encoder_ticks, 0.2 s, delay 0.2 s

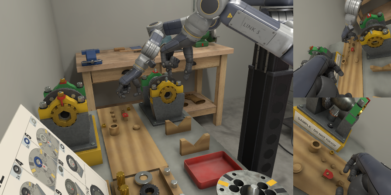R joints 39 77 -101 98 40 -65 73, 537 -116 98, 1 2 -100, 100 1 1, 21, tips 17 22 107, 17 72 108, 6 44 74, -10 40 66, -21 39 59. L joints 63 80 -62 104 99 -85 -20, 440 201 289, 0 0 -100, -50 87 0, 27, tips 15 -17 124, 15 -76 125, 6 -43 74, -10 -40 66, -22 -39 60. Torso joints 636. Base. Camera 720 835 505, -25 -89 -39, -96 29 -5
2489,2928,896,3169,2500,1311,2876,21,17,22,107,17,72,108,6,44,74,-10,40,66,-21,39,59,2765,2959,1348,3233,3180,1081,1825,27,15,-17,124,15,-76,125,6,-43,74,-10,-40,66,-22,-39,60,636,0,0,2048

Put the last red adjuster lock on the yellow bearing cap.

2413,2875,884,3045,2456,1354,2871,21,17,22,107,16,72,107,6,44,74,-10,40,66,-21,39,59,2766,2959,1349,3234,3180,1081,1826,27,15,-17,124,15,-76,125,6,-43,74,-9,-40,66,-21,-39,59,636,0,0,2048
